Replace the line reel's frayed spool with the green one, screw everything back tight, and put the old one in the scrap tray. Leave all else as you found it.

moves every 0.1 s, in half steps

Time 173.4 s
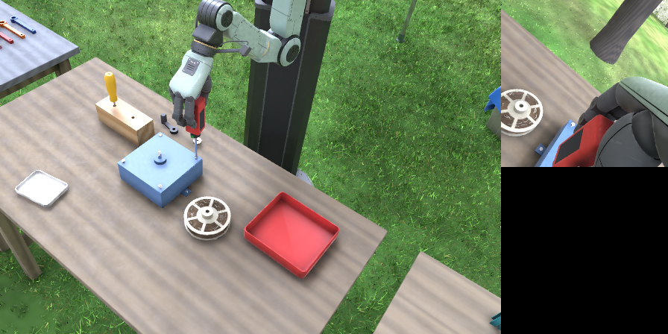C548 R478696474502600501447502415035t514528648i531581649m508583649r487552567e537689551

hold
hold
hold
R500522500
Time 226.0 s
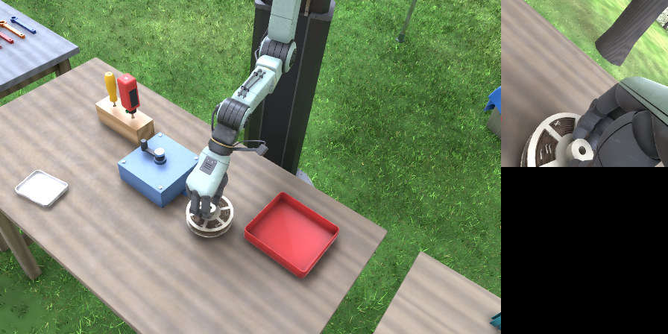C548 R491737432500600500446500416023t520535648i530576650m508576650r487549573e534688540

R571440485i499490497r500501497
R591464482
R602480481t501517495r500501497
R602484479
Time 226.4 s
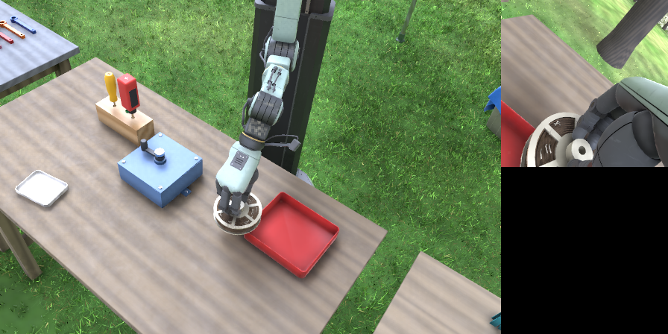C548 R512729428499600500446500416023t520535648i531576650m508576650r486550570e537688540

R602486479
R602488479r500501498
R602488479
R600492481
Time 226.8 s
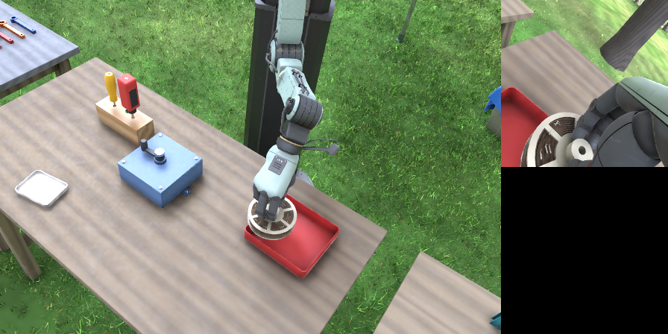C548 R534727424499600500446499416023t520535648i531576650m508576650r486551567e540687537

R587512484
R567528487
R537522492
hold
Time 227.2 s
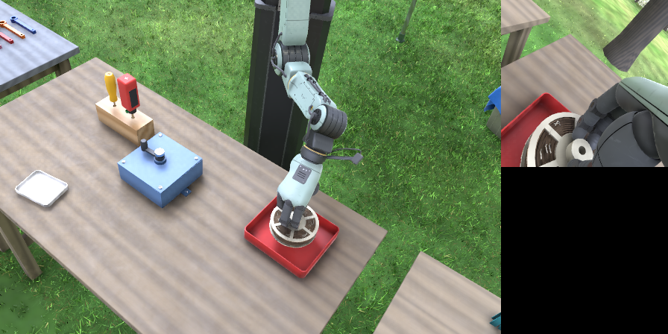C548 R546731422500600500446500416023t520535648i531576650m508576650r486551567e543687533

hold
hold
R500520502
R502540500
